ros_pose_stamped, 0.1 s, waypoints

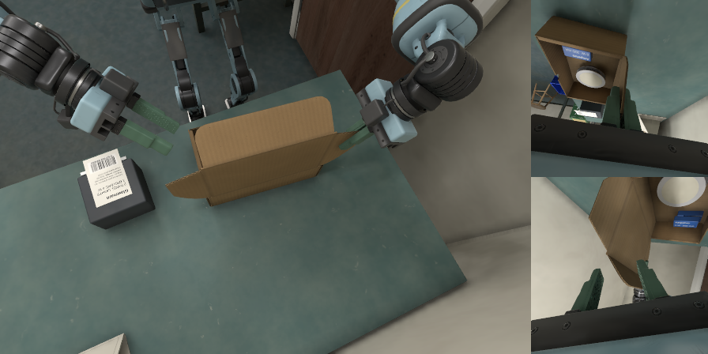R 622 -153 273, 52 67 -53, -83 26 -49, 50. L 682 162 181, 0 -54 -84, 100 0 0, 2. Base. Camera 883 -95 738, -30 14 -94, 31 95 5
right_pose: {position: {x: 0.6220, y: -0.1532, z: 0.2725}, orientation: {x: -0.602, y: 0.632, z: 0.073, w: 0.482}}
right_gripper: {position: 0.0497}
left_pose: {position: {x: 0.6821, y: 0.1623, z: 0.1806}, orientation: {x: 0.681, y: 0.677, z: -0.197, w: 0.197}}
left_gripper: {position: 0.0023}
base: {forward: 0.0000, left: 0.0000, turn_left: 0.000}

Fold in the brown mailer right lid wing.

right_pose: {position: {x: 0.6438, y: -0.1739, z: 0.2610}, orientation: {x: -0.607, y: 0.702, z: 0.143, w: 0.344}}
left_pose: {position: {x: 0.6824, y: 0.1627, z: 0.1796}, orientation: {x: 0.678, y: 0.679, z: -0.202, w: 0.196}}
left_gripper: {position: 0.0000}
base: {forward: 0.0007, left: -0.0001, turn_left: 0.000}
